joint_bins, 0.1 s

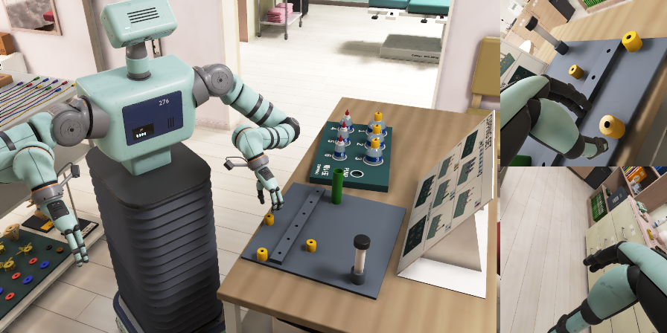R joints 13 87 11 127 100 -91 68, 428 -366 232, 0 0 -100, 100 0 0, 81, tips 13 -10 103, 18 89 104, 3 90 105. L joints 29 47 -35 138 65 -126 110, 400 188 72, 0 0 -100, -99 -12 0, 38, tips 13 -14 105, 20 -65 106, 5 -65 105. Torso joints 239. Base. Camera 1306 -507 925, -69 48 -53, 59 81 -3

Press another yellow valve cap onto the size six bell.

128 128 128 128 128 128 128 255 128 128 128 128 128 128 128 128 128 128 128 128 128 128 129 128 121 128 128 128 128 128 128 128 128 128 128 128 128 128
